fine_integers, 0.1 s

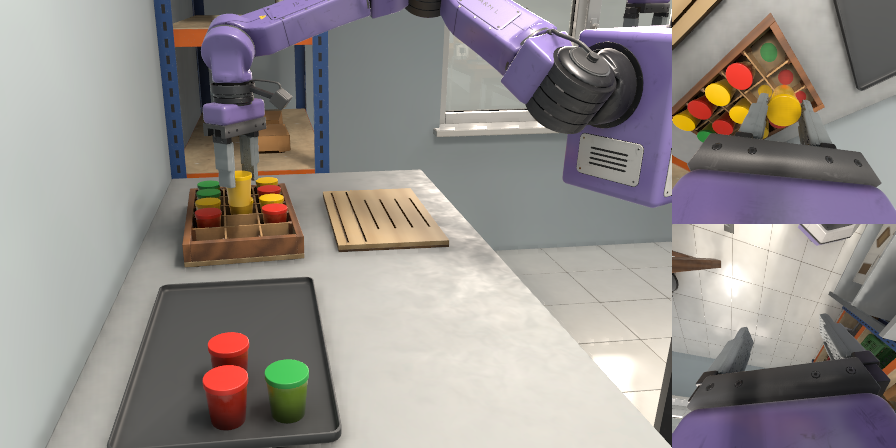R 383 -398 301, 0 0 -100, 0 100 0, 94. L 417 613 139, -1 0 -100, -38 92 1, 44. Base. Camera -525 1014 425, 79 -50 -35, -53 -85 -1
38297,-39810,30141,-12,31406,-5,9400,41678,61260,13907,6085,-30724,-71,4368,0,0,0

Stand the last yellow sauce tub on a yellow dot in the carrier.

38275,-39801,30126,-21,31410,3,9400,46283,59194,12889,6231,-30757,25,4169,17,-2,3
